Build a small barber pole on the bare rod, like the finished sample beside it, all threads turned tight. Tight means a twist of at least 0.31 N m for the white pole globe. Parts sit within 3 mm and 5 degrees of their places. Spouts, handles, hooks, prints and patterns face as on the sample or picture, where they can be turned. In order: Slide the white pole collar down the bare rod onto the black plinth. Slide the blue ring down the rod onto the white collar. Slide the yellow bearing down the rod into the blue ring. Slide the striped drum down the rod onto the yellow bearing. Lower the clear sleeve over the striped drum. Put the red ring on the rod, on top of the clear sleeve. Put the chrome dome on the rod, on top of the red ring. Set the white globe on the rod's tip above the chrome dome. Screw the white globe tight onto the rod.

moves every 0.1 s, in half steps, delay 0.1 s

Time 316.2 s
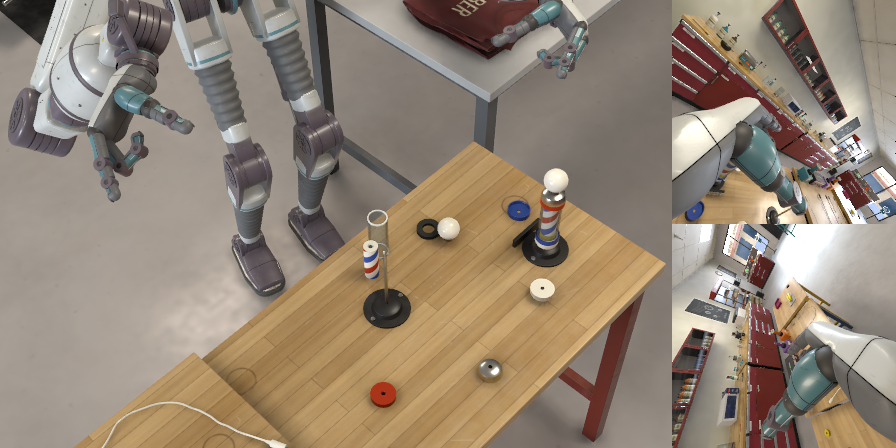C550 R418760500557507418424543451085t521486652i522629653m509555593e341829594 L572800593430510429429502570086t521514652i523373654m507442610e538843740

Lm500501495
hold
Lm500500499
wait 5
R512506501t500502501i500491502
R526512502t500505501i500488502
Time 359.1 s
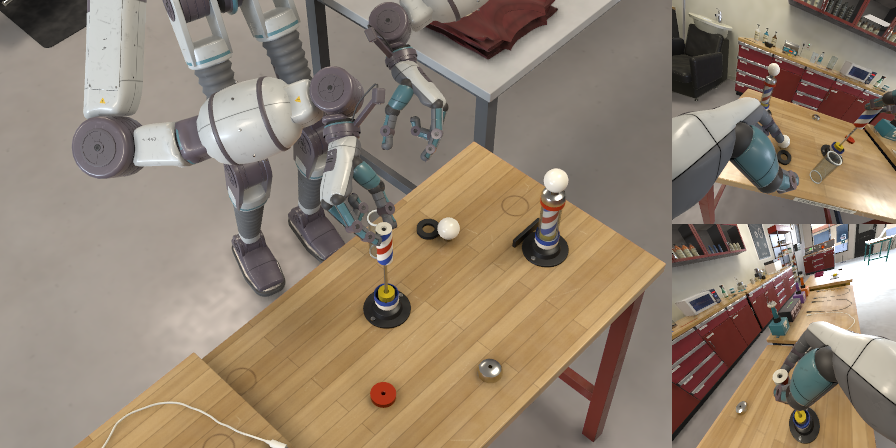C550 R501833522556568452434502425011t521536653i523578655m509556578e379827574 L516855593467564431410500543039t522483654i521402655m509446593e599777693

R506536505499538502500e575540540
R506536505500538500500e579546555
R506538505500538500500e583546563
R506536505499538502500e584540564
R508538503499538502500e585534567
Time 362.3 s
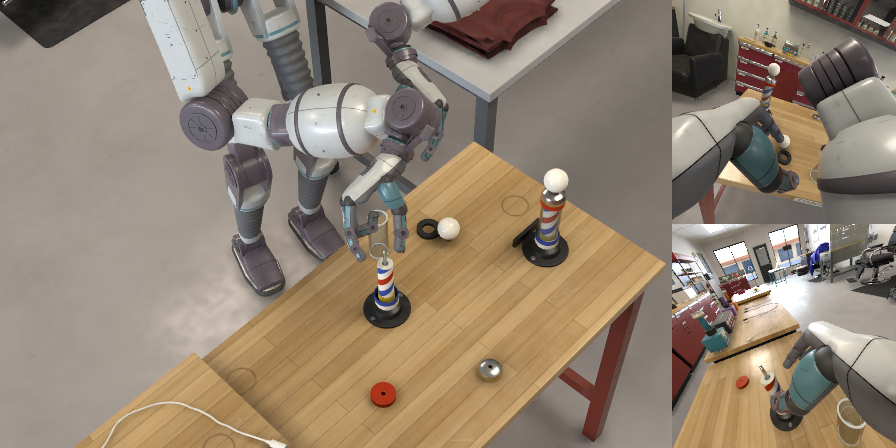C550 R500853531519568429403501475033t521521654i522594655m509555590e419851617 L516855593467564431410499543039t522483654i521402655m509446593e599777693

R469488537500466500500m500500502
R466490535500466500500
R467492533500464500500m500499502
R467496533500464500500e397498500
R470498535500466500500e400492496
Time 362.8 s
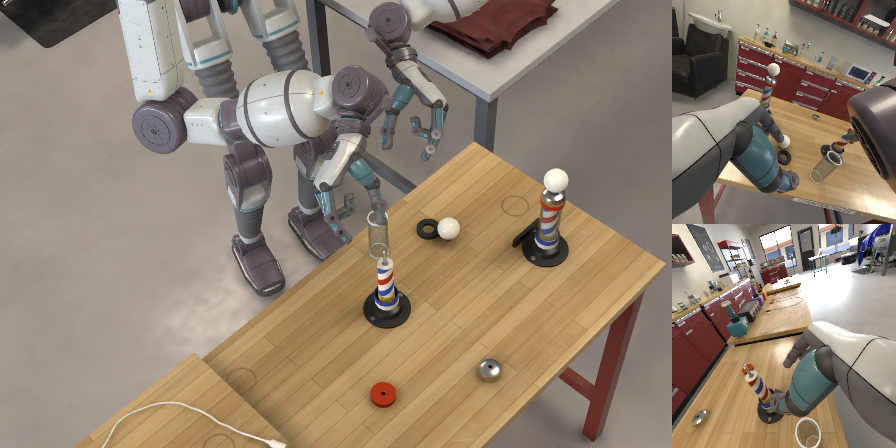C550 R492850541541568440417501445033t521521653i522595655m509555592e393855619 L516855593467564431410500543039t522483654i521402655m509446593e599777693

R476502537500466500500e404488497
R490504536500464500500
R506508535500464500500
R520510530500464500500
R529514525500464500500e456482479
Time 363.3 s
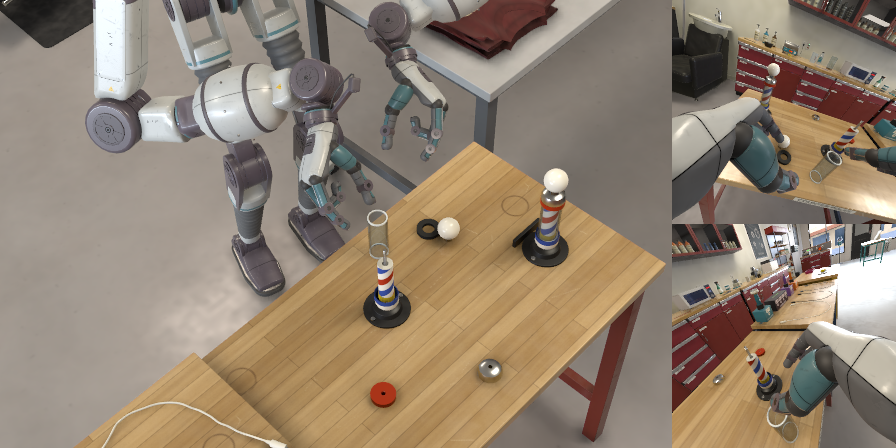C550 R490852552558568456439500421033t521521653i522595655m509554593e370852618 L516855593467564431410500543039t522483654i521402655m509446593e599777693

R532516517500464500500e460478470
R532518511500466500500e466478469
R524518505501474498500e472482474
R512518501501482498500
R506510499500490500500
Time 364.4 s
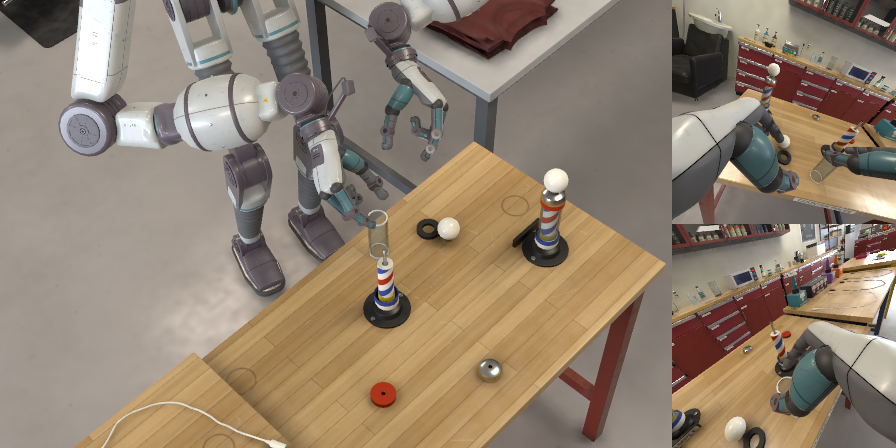C550 R499858557569569476466500406033t521521653i522595655m509554593e359846611 L516855593467564431410500543039t522483654i521402655m509446593e599777693

R498540499t500502500i500498500e492500507
R500534500t500505500i500495500
R501522498i500494500
R500510500t500504500i501494500
Rt500504500i501494500
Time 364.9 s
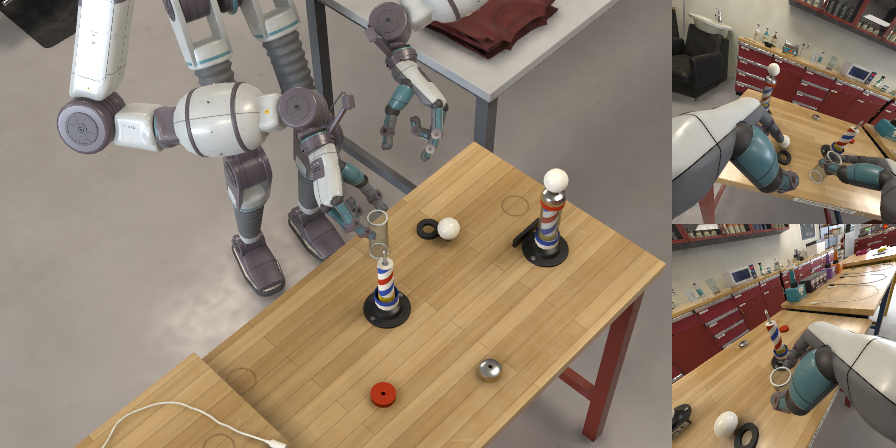C550 R498866556569569476466500406028t521525653i522591655m509554593e357846613 L516855593467564431410500543039t522483654i521402655m509446593e599777693

R500500500i501494500
Rt500504500i500494500
Rt500504500i500494500
Rt500502499i500497499
Rt500506499i501493498m500500497
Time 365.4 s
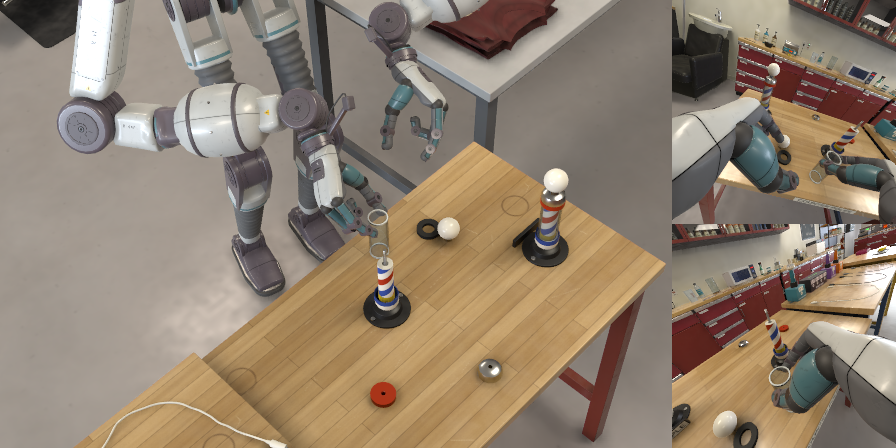C550 R498866556569569476466500406021t522528653i523584655m509554593e357846613 L516855593467564431410500543039t522483654i521402655m509446593e599777693

Rt501511498i502489497m500499496
R500498500t501512498
R500488500t501513498i502489498m500500496
R501476498m500500496
R501454496500502500500m500500496e507496485
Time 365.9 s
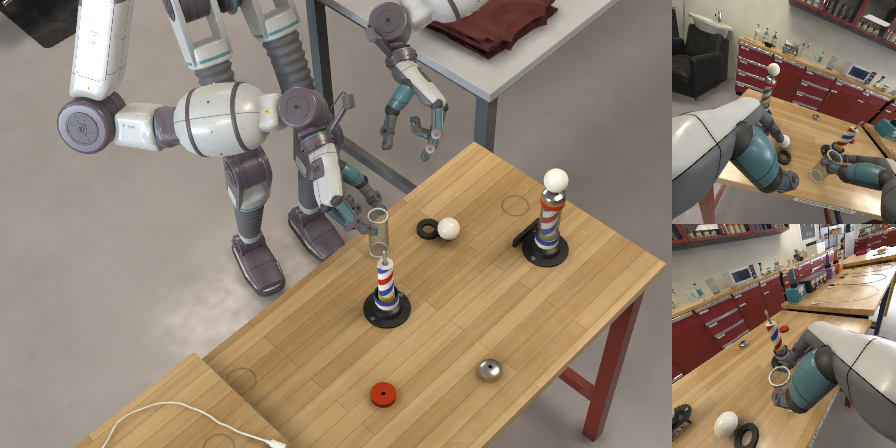C550 R498865556569569476466500406019t522529653i523583655m509554588e357846613 L516855593467564431410500543039t522483654i521402655m509446593e599777693

R500434490500504500500i501488497m500500496e514496478
R502416481500504500500e526496472
R504408475500506500500m500500496e537498468
R504402468500508500500e545496461
R505404464500508500500m500501497e550492458
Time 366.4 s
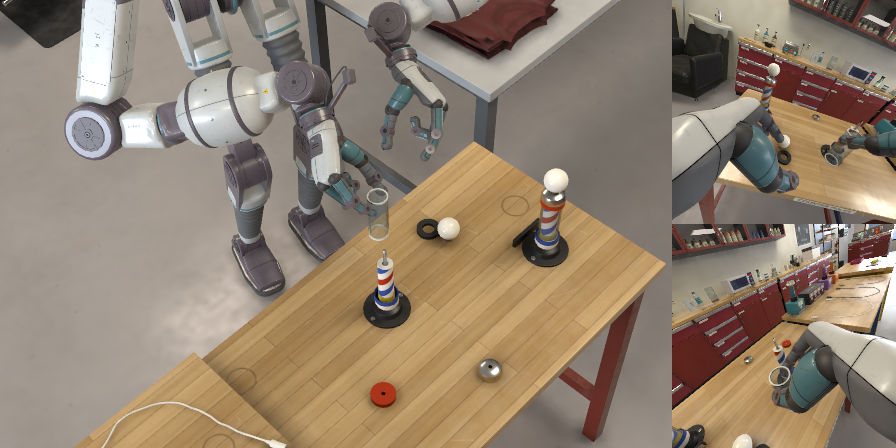C550 R499847552568568473463500407019t521529653i523583655m509554583e363846607 L516855593467564431410500543039t522483654i521402655m509446593e599777693

R504406452500508500500e552488452
R505412444500508500500e553484450
R507424432500508500500m500501498e550480448
R507436422500508500500e546476447
R507462422500508500500e536480457
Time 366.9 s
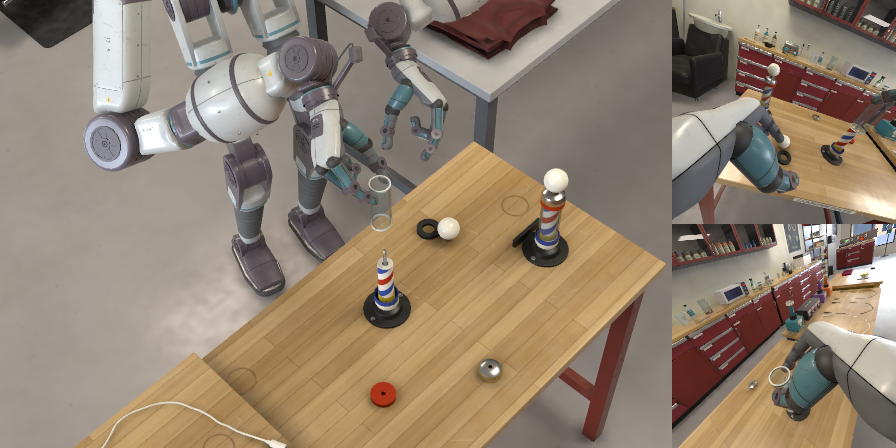C550 R500821536566568468456500410020t521529653i523583655m509555579e376842594 L516855593467564431410500543039t522483654i521402655m509446593e599777693

R506482426500508500500e523484470
R504500448
R502508471497504500500
R500510490
hold
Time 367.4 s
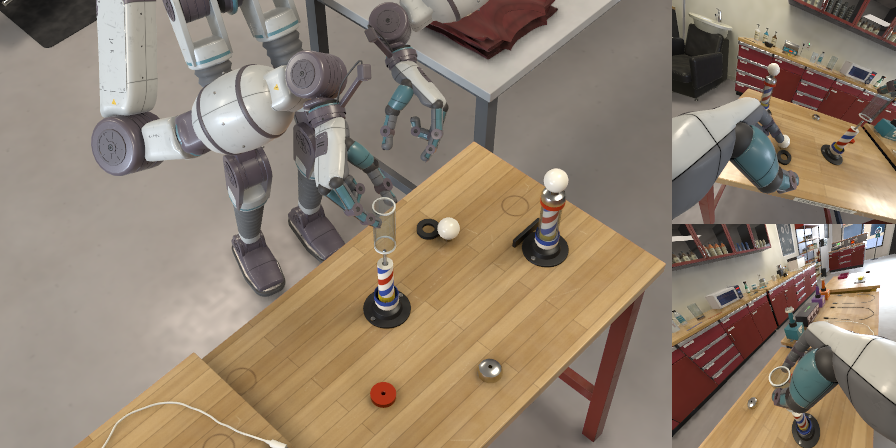C550 R501819522563569465451500413020t521529653i523583655m509556578e382838587 L516855593467564431410500543039t522483654i521402655m509446593e599777693

hold
hold
R497510498501500498500
R497520498504500498500
R496536499
R499548502e481508515
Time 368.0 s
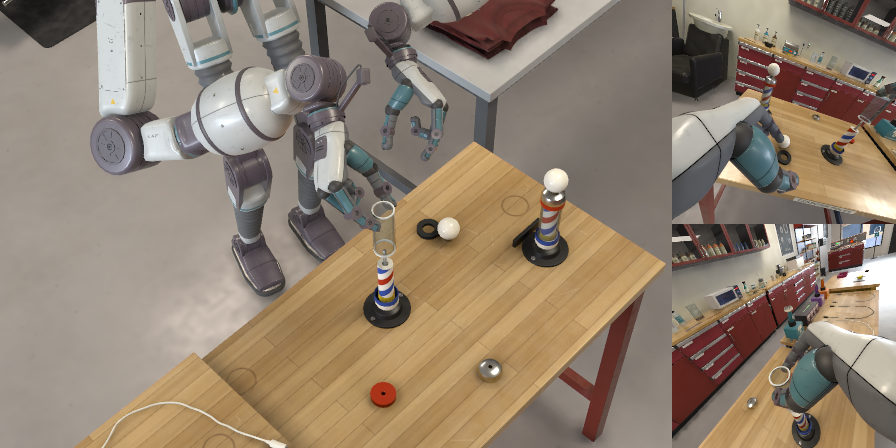C550 R501820522564568465451501413020t521529653i523583655m509556578e381839588 L516855593467564431410500543039t522483654i521402655m509446593e599777693

R500548500
R500540500
R500544500
R500550500e485508516
R500560500e483508519
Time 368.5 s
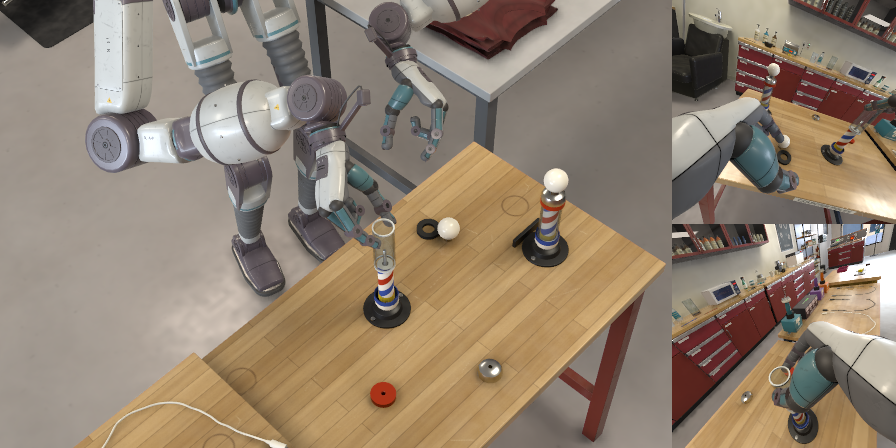C550 R501833522564569465451502413020t521529653i523583655m509556578e377842593 L516855593467564431410500543039t522483654i521402655m509446593e599777693

R500570500e483510522
R499566502e486510522
R499556502e488508519
R500540500
R500526500
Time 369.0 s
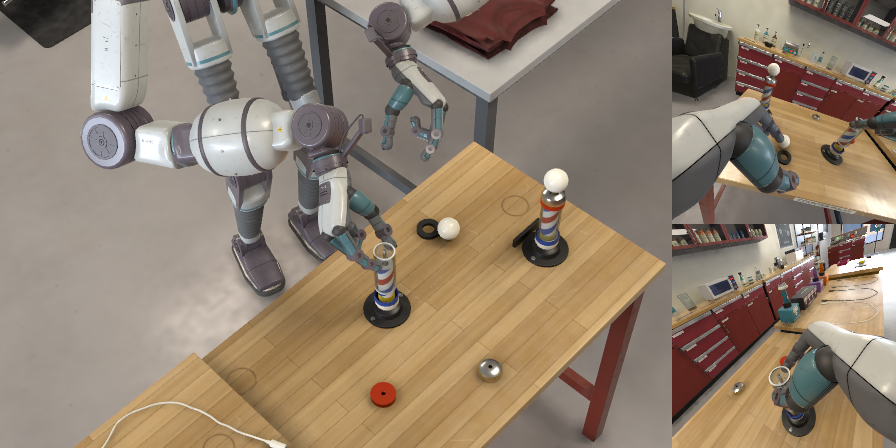C550 R501848522564569465451502413020t521529653i523583655m509556578e373844598 L516855593467564431410500543039t522483654i521402655m509446593e599777693

R500514500
hold
hold
hold
R499502502
R499506502
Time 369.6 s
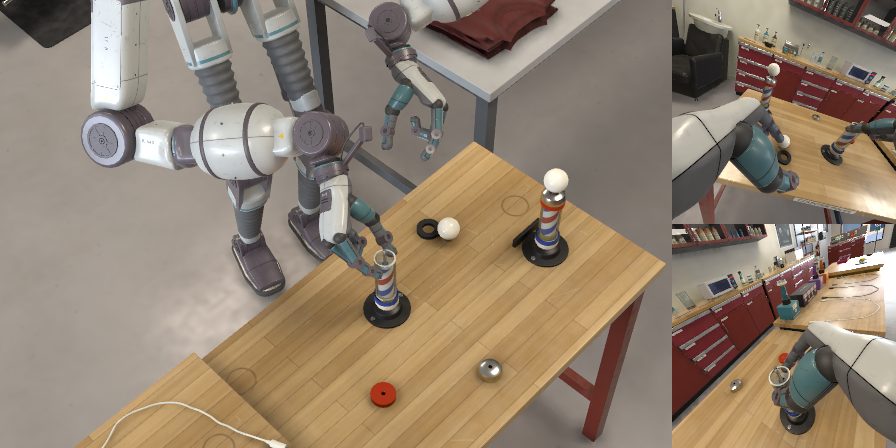C550 R501853522564568465451502413020t521529653i523583655m509556578e373845600 L516855593467564431410500543039t522483654i521402655m509446593e599777693

R500508500
R501510498
R500510500
R500506500
hold
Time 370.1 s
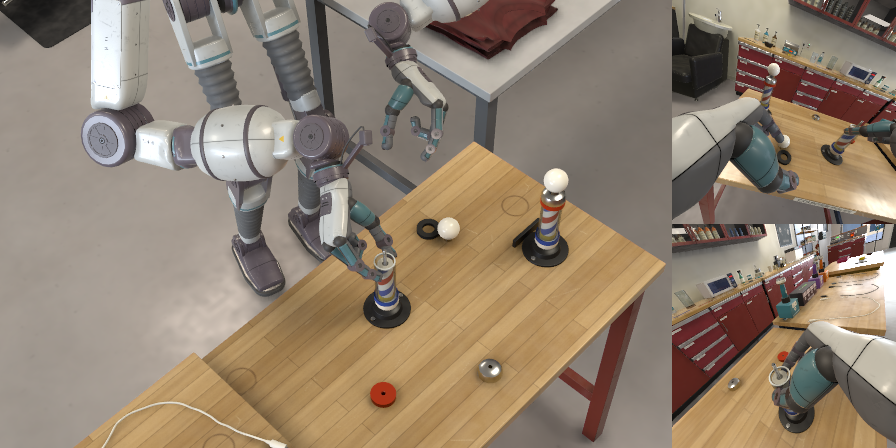C550 R501856522564569465451502413020t522529653i523583655m509556578e373845601 L516855593467564431410500543039t522483654i521402655m509446593e599777693

R500500500
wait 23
Rt501510498i502491498
R500498500t500504499i500497499
Rt500499500i500501500
hold
Rt500499500
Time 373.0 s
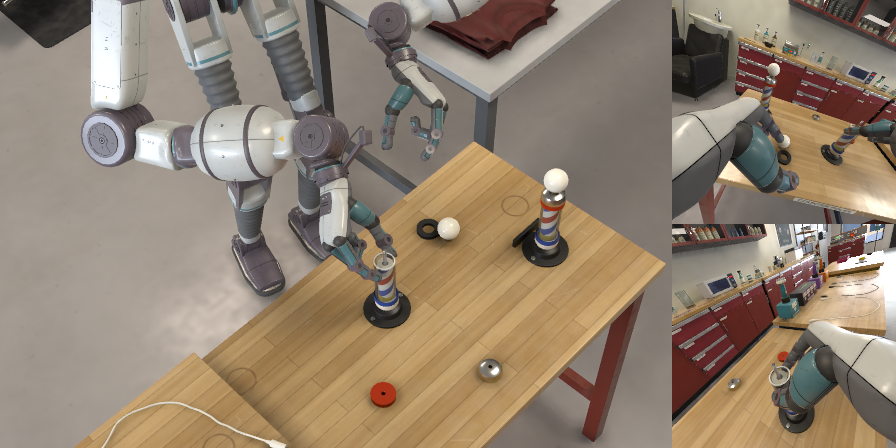C550 R501856522564568465451502413022t521528653i523585655m509556578e373845601 L516855593467564431410500543039t522483654i521402655m509446593e599777693

Rt500499500i500501500
Rt500497500i499502500
Rt500498500
R492496504t500496500i499505500m500499502
R480492507t500494500i499508500m500499507
R457486507498500499500t500491500i499511500m500498509e453490502
R439486501498500496500t500494500m500499509e432484503
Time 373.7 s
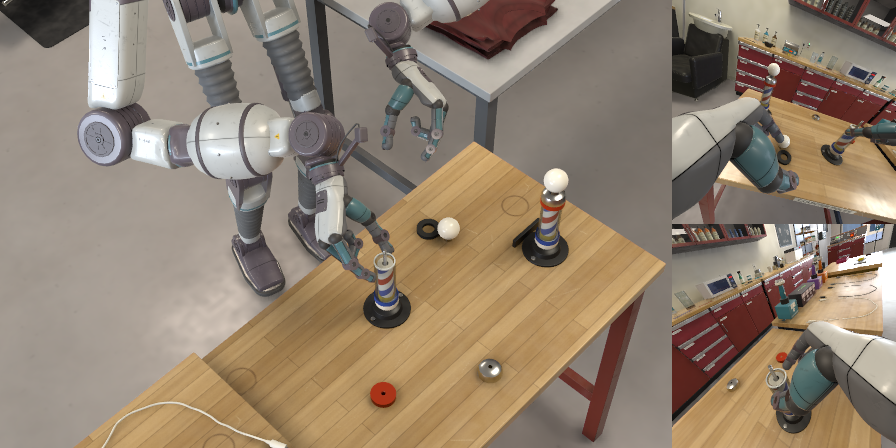C550 R498854523564568465451502413031t521522653i522592655m509554582e371845601 L516855593467564431410500543039t522483654i521402655m509446593e599777693

R430496479496500495500m500500508e424478505
R432510453495500494500e429476501
R446526429496500492500e449478494
R466538416496500492500e474486491
R486544409493500492500m500500501e501492486
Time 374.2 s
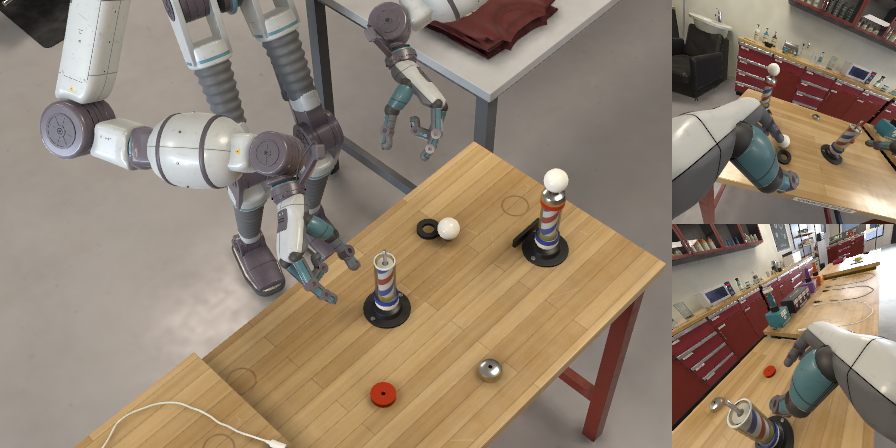C550 R482856511568563463451501413039t521517653i521598655m509554592e354839601 L516855593467564431410500543039t522483654i521402655m509446593e599777693

R504548410493500492500e523500483
R520550412494500491500e543508483
R532550416494500491500e559512482
R542550422494502491500e573514483
R552552429494502491500e584514486
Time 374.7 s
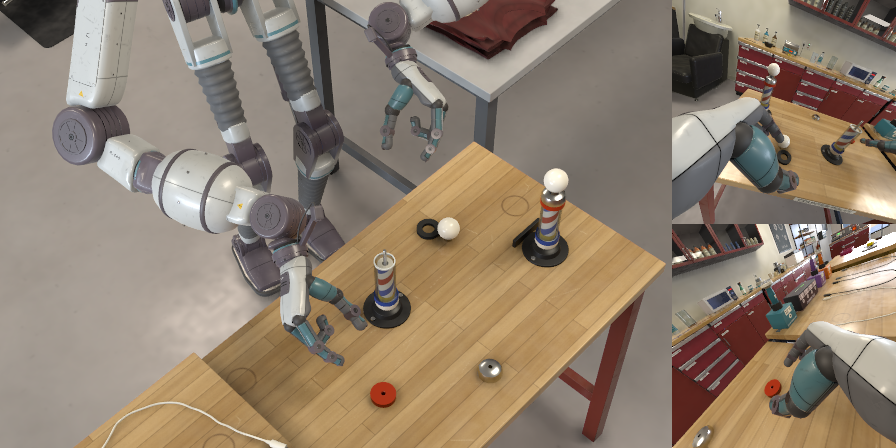C550 R486869487573556460452501412039t521517653i521598655m509554593e361839596 L516855593467564431410500543039t522483654i521402655m509446593e599777693

R554550443495500494500e584514489
R548544456496500495500e576512493
R533534473496502495500e556510500
R520524487
R510512497
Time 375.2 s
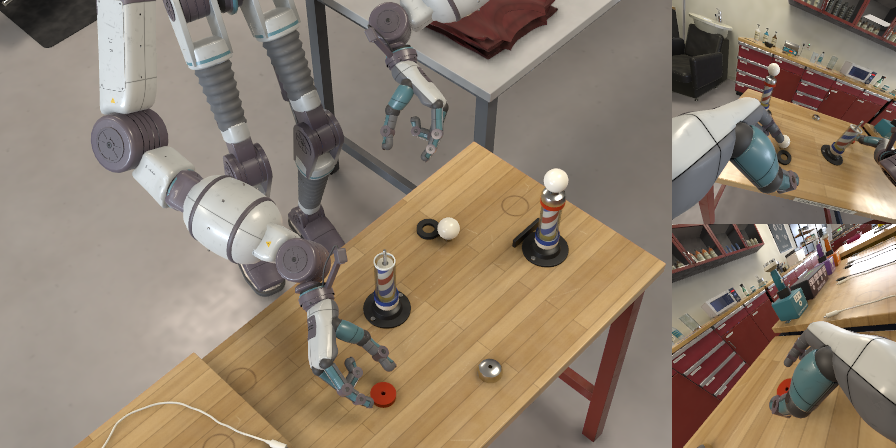C550 R497880475576550458452501412039t521517653i521598655m509554593e380842593 L516855593467564431410500543039t522483654i521402655m509446593e599777693

R504502501
hold
hold
R503506500
R503514500
R502522501
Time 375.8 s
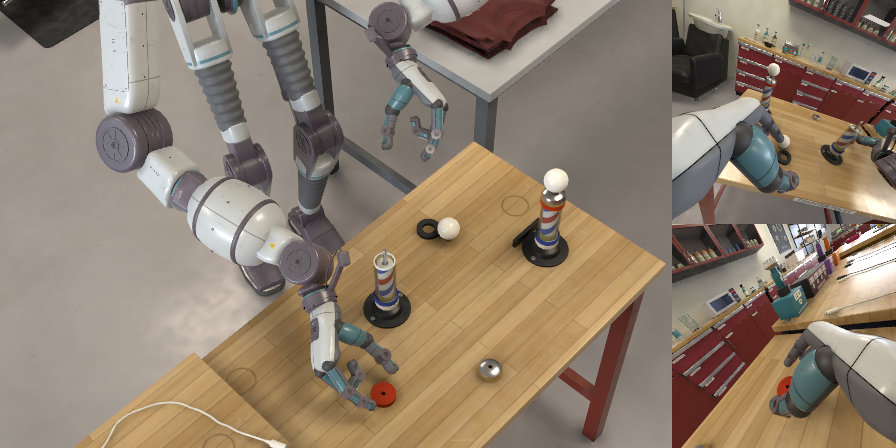C550 R498882475576550458451500413039t521517653i521598655m509554593e382843594 L516855593467564431410500543039t522483654i521402655m509446593e599777693

R502526501t500502500i500498500
R502522501t500505500i500494500
R500514500
Rt500505500i501494500
Ri501493500
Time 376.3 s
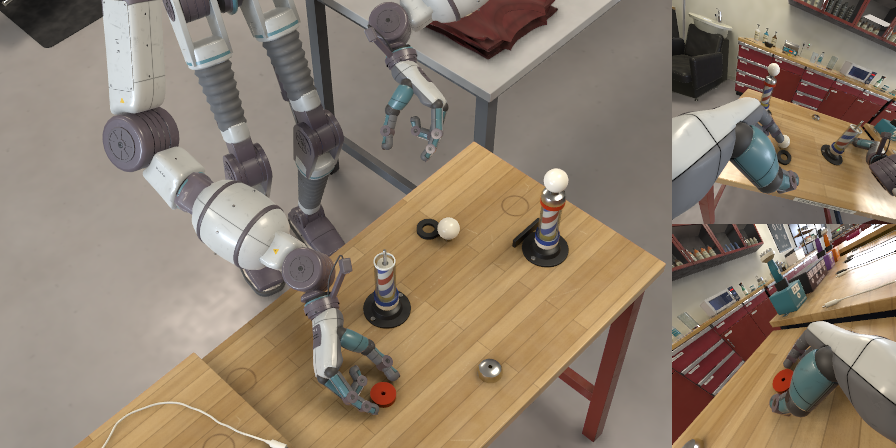C550 R498887475576549458451500413034t522520653i521594655m509554593e385844595 L516855593467564431410500543039t522483654i521402655m509446593e599777693

Rt499504500i501493500
R500504500t499504500i501493500
Rt498505500i500493500
Rt498505500i500493500
Rt498504499i500495499
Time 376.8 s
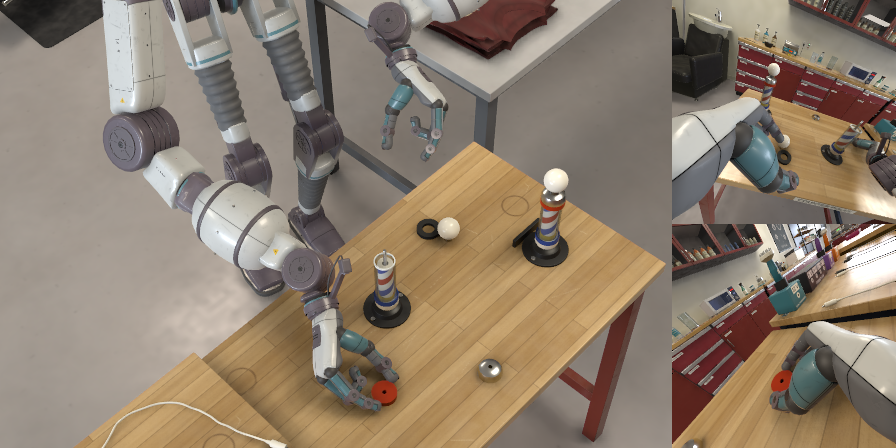C550 R498887475576549458451501413026t523523654i523586655m509554593e385844596 L516855593467564431410500543039t522483654i521402655m509446593e599777693

Rt499509498i501491497m500500497
R500502500t500513497i502488496m500499496
R500494500t499513498
R500480503t499514498i501488498m500500496
R500456510t500512498i501490498m500500496e479492491
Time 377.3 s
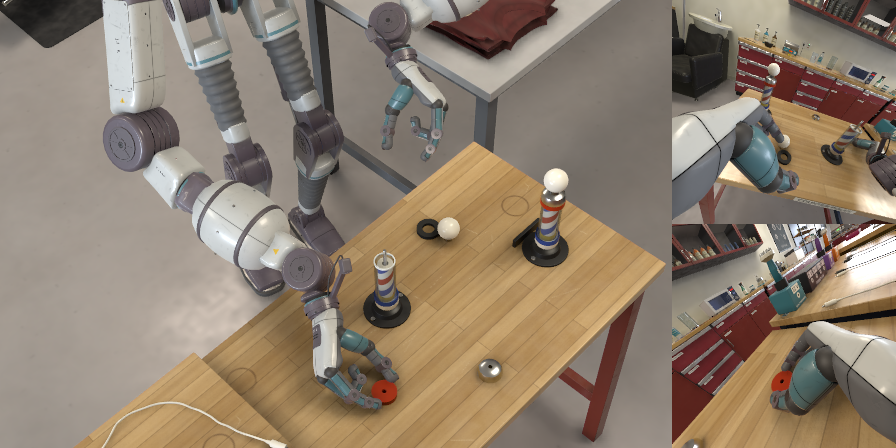C550 R498887475576550458451501413024t523524653i523584654m509553590e385844596 L516855593467564431410500543039t522483654i521402655m509446593e599777693

R501440521t499505499i500495499m500500496e469490491
R503422532t500502500i500498500m500500496e465492496
R504416544t500503499i500497499m500500496e466496502
R506412552t501504499i501497499m500500496e469498504
R506414558t500508499i501493499m500501497e472498504
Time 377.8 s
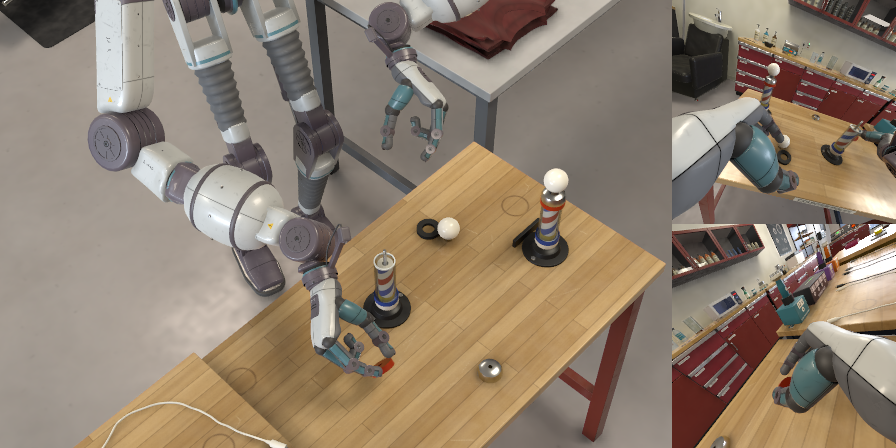C550 R499869482576550458451500413012t522532652i524576653m509554583e377843595 L516855593467564431410500543039t522483654i521402655m509446593e599777693

R507416560t500507499i501493499m500501498e476498505
R505434549t499498501i499506502m500501512e486500505
R503468525t499498502i499505503e493500502
Rt499500502i499503503
Ri500497501
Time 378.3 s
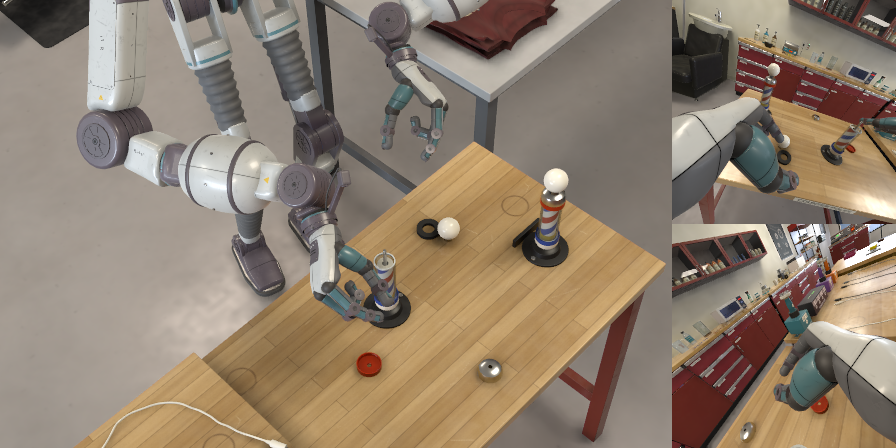C550 R499851495576550458451500413006t522537652i524574653m509554586e372842596 L516855593467564431410500543039t522483654i521402655m509446593e599777693

Rt500506500i501494500
Rt500506500i501493500
Rt500506500i501493500
Rt500505500i501493499
R500500500t500502500i500500499
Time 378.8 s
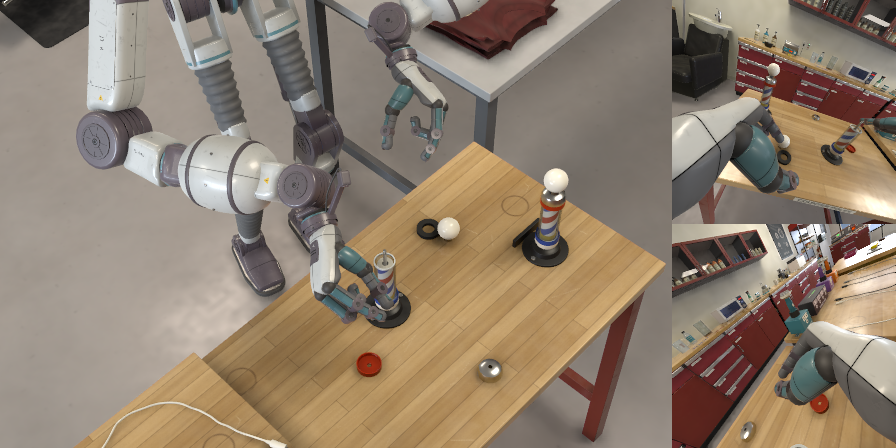C550 R500851495576550458451500413000t521542653i524570656m509555593e372842596 L516855593467564431410500543039t522483654i521402655m509446593e599777693

R500492500500498503500t500497500i499508500
R500480500499494504500t500493500i498513500
R500470497497486513500t500490500i498513500
R498468496497478520500t500489500i498512500
R498466493497474523500t500488500i499512500
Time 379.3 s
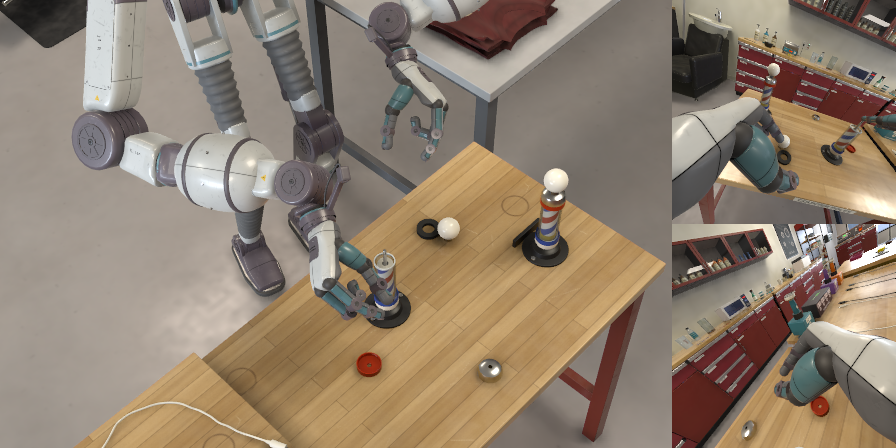C550 R500848495575553461456497410006t521539653i523577655m509555593e370840592 L516855593467564431410500543039t522483654i521402655m509446593e599777693

R499470494497474523500t500488500i499512500e460442437
R499472494496474525500t500488500i499511500
R498474496498472526500t500488500i499511500
R498474496499472524500t500489500i499511500
R499474494497472523500t500492500
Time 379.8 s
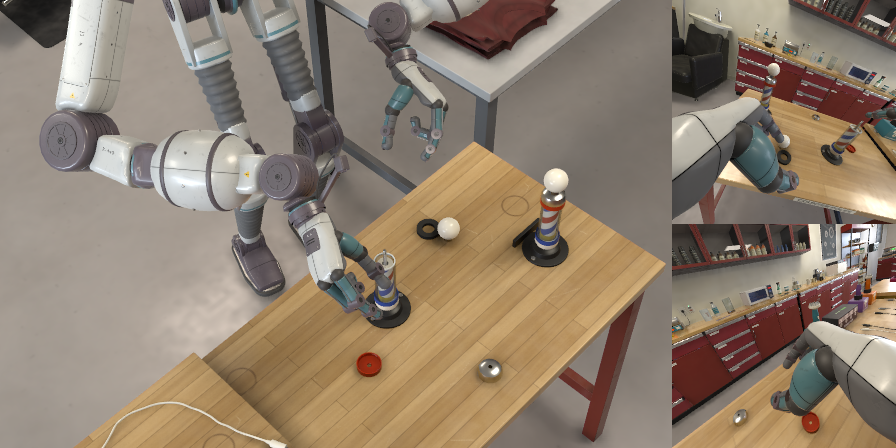C550 R499841494569568476480487403033t521521653i522595655m509555593e361825577 L516855593467564431410500543039t522483654i521402655m509446593e599777693

R499474494497472523500
R499474494498472526500
R501476496498472526500
R500478497497474523500e493438457
R500478497497474523500
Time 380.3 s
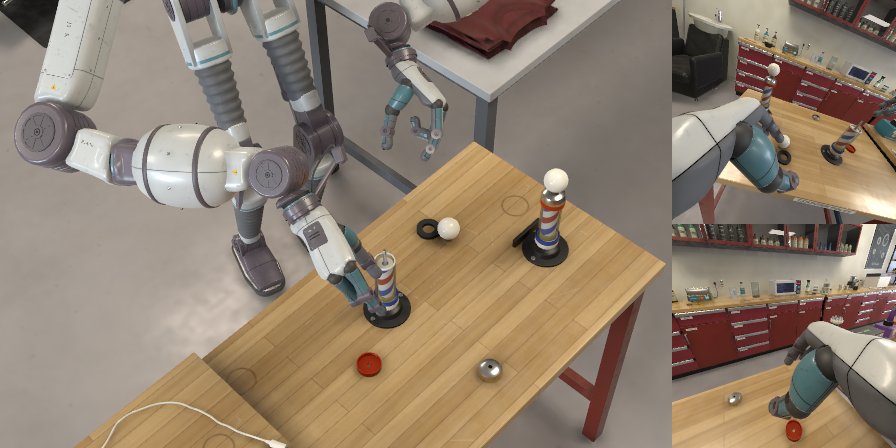C550 R499835493556582490509482402044t521514653i521602655m509555593e357810564 L516855593467564431410500543039t522483654i521402655m509446593e599777693

R499476494499474524500
R501478496499472524500
R501476496496472525500
R501476496496474525500
R501478498497474523500
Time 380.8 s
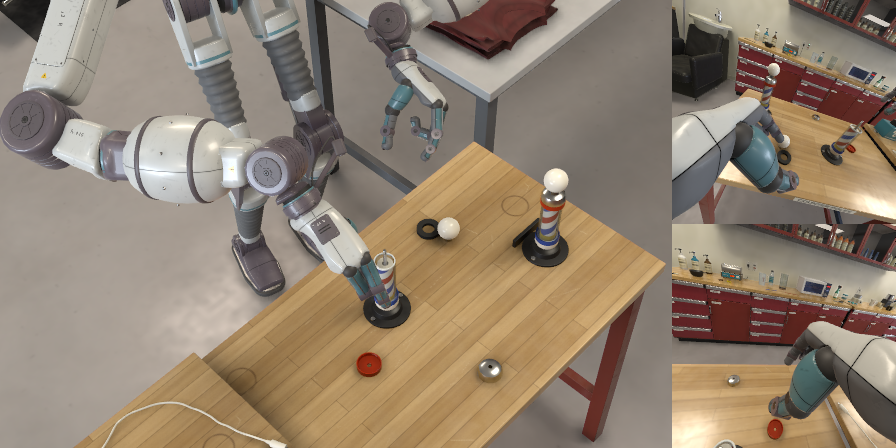C550 R498830493537593499537484408044t521514653i521602655m509555593e358796555 L516855593467564431410500543039t522483654i521402655m509446593e599777693

R501480498499474524500
R502478497497474523500
R502478497496474525500
R501480498496474525500
R501482498499476522500
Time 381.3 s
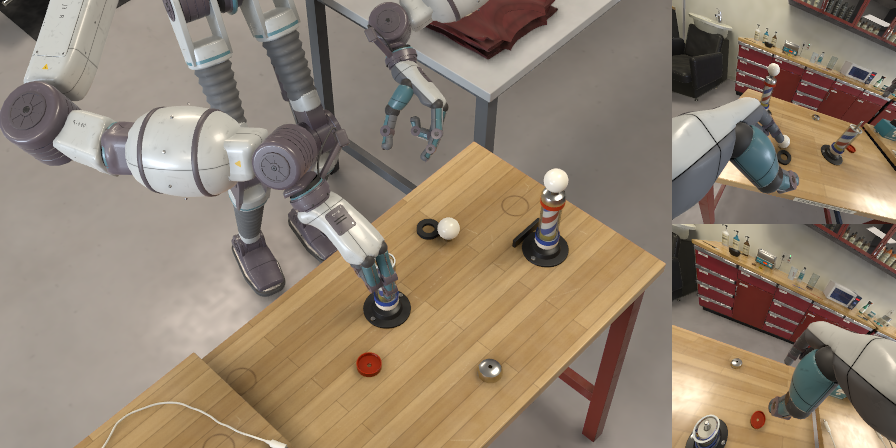C550 R497825492517598502558491419044t521514653i521602655m509555593e363786548 L516855593467564431410500543039t522483654i521402655m509446593e599777693

R501486498499480517500
R501492498499488512500
hold
hold
hold
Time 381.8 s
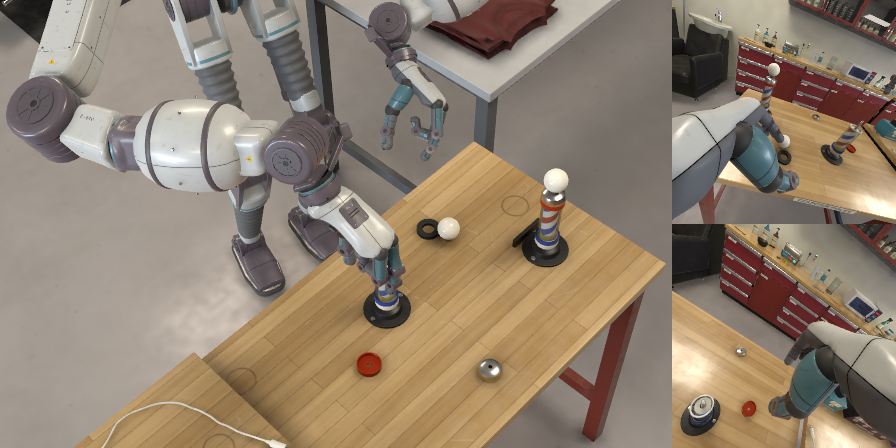C550 R497821492501600501572500431044t521514653i521602655m509555593e368781545 L516855593467564431410500543039t522483654i521402655m509446593e599777693

R502510497498498499500e501496498
R504524491494494501500
R507538485488486503500
R507546485480480503500
R504546488476476502500
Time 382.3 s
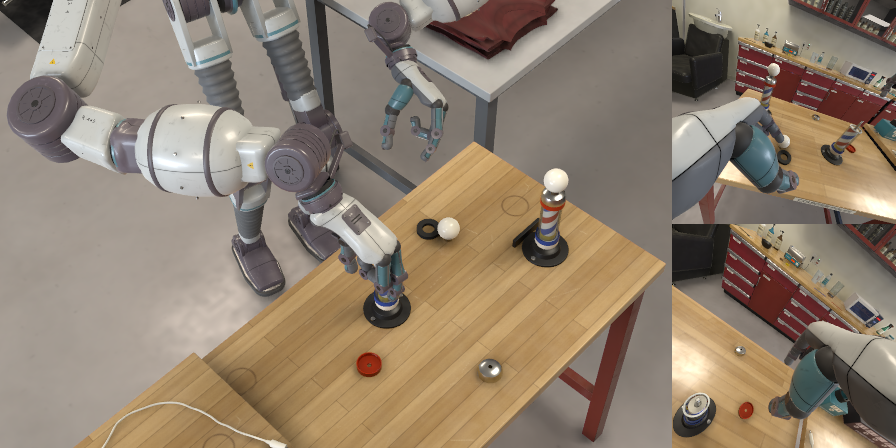C550 R498826490500600497576498435044t521514653i521602655m509555593e368781545 L516855593467564431410500543039t522483654i521402655m509446593e599777693

R502544491476474502500
R501542496476472502500
R500542497475472503500
R498542499475474503500
R498542499474474501500
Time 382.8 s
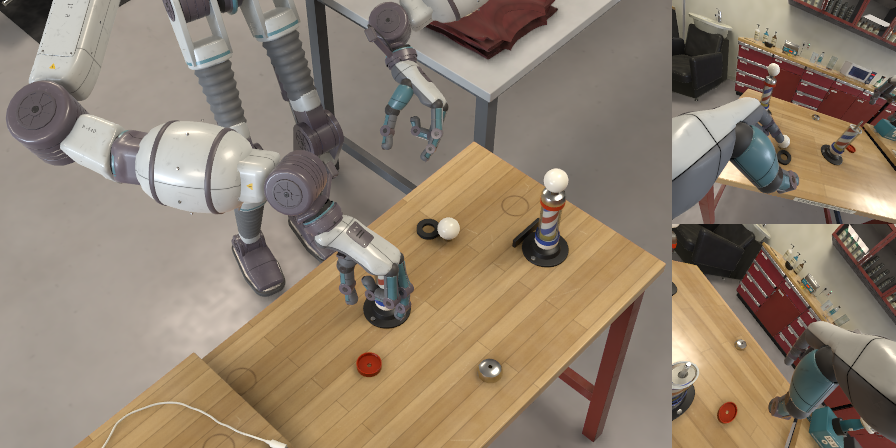C550 R499838487501597474589487457044t521514653i521602655m509555593e365785547 L516855593467564431410500543039t522483654i521402655m509446593e599777693

R497542500476474502500
R496540502475472503500e482502507
R495540504475472503500
R492542504476474502500
R492544507476474502500
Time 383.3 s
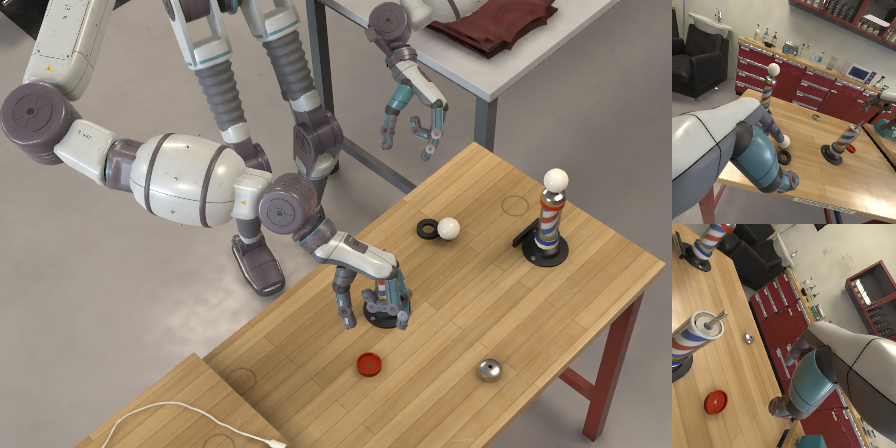C550 R498847486507589455597483482044t521514653i521602655m509555593e361788550 L516855593467564431410500543039t522483654i521402655m509446593e599777693

R491542506475474503500
R491540506475472503500
R491542508476472502500
R490540510476474502500
R489540512478474503500
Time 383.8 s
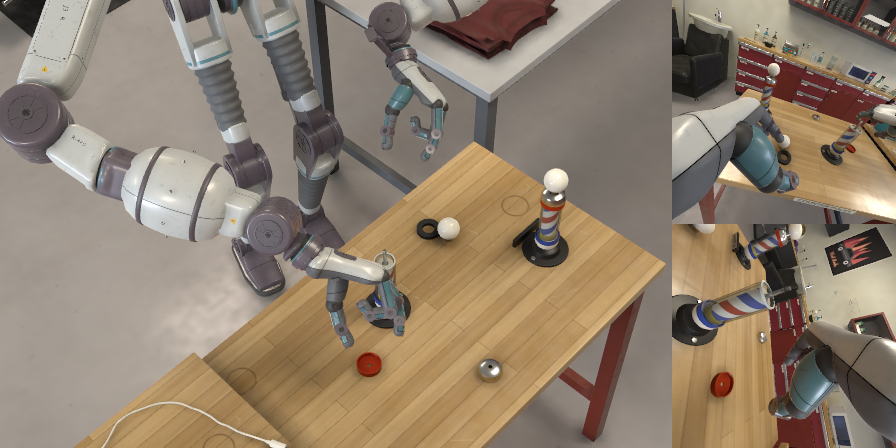C550 R496859487521575438598485514044t521514653i521602655m509555593e356789552 L516855593467564431410500543039t522483654i521402655m509446593e599777693

R488540509475472503500
R488540509475472503500
R489542512476474505500
R490538510478474503500
R491534508480478503500
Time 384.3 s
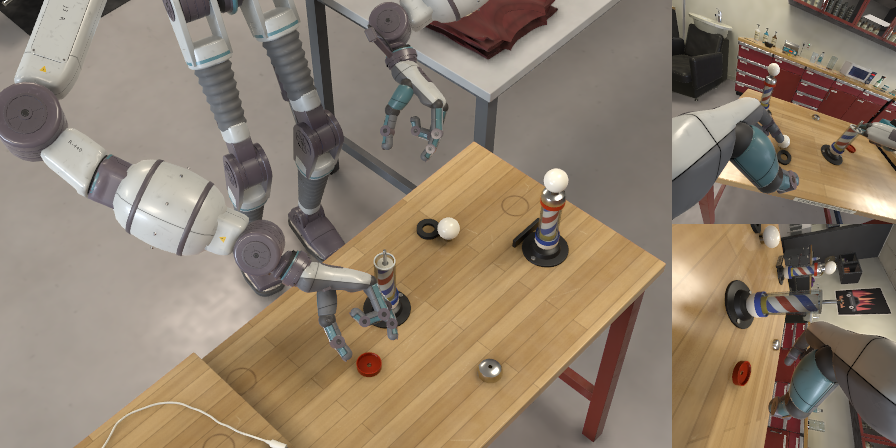C550 R494869490536560429591494540044t521514653i521602655m509555593e354789552 L516855593467564431410500543039t522483654i521402655m509446593e599777693

R494522505486484502500
R498512503
R500504500497498500500
hold
hold
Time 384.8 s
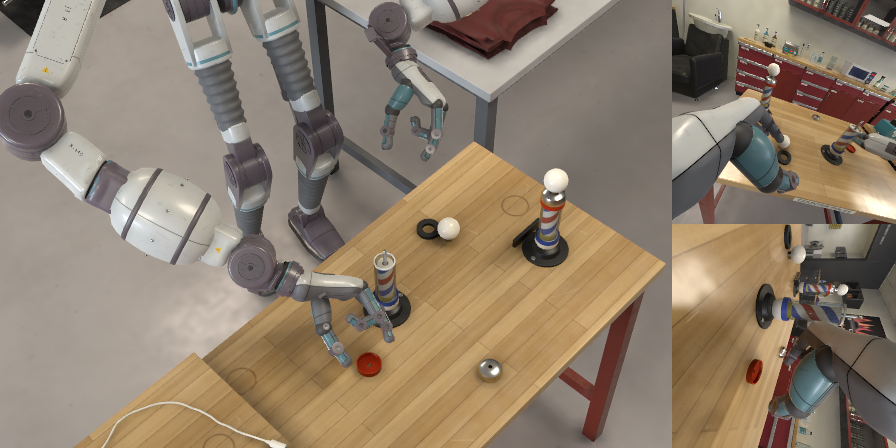C550 R493874491544553427586500552044t521514653i521602655m509555593e355789552 L516855593467564431410500543039t522483654i521402655m509446593e599777693

R500508500
R500518500
R500530500
R500538500
R500538500
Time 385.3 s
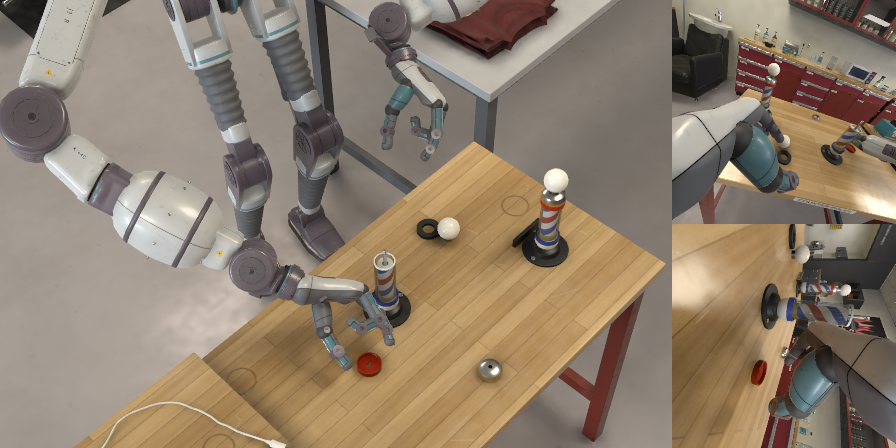C550 R493877491544553427586500552044t521514653i521602655m509555593e356791553 L516855593467564431410500543039t522483654i521402655m509446593e599777693

R500534500t500504500i500499500
R500526500t500508500i500496500
R497518500t500507500
R499510502t500505500i500496500
Rt500503500i500495500
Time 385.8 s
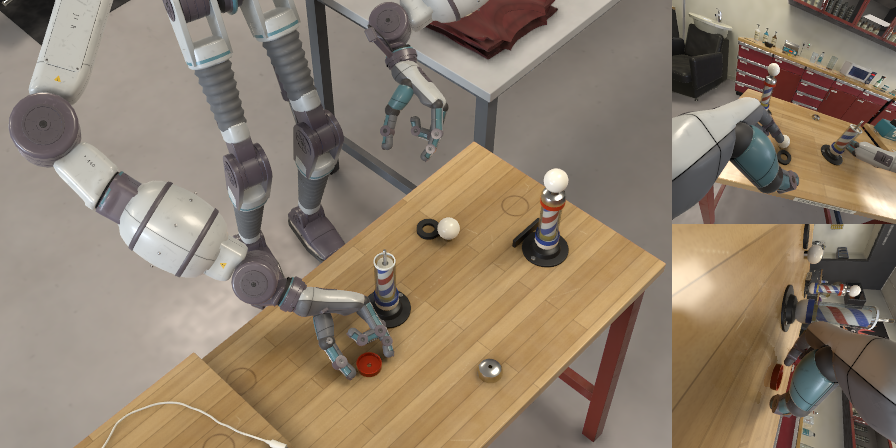C550 R493886491544553427586500552037t521520653i521599655m509555593e358797555 L516855593467564431410500543039t522483654i521402655m509446593e599777693

Rt500503500i500494500
Rt500503500i500494500
Rt500504500i501493500
Rt500504500i501493500
Rt500504500i501493500
